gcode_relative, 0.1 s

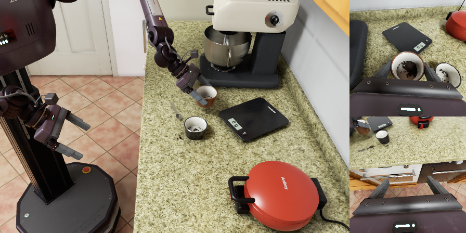R 393 -22 129, 53 47 -70, 67 -74 0, 104. L 510 448 81, 73 28 -62, 36 -93 0, 82. Camera 962 -299 762, -46 57 -68, 77 64 2

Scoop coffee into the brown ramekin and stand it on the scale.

T2 G91 G1 X14.4 Y13.4 Z0.4 A0.1 B-0.2 C0.8 S69.8
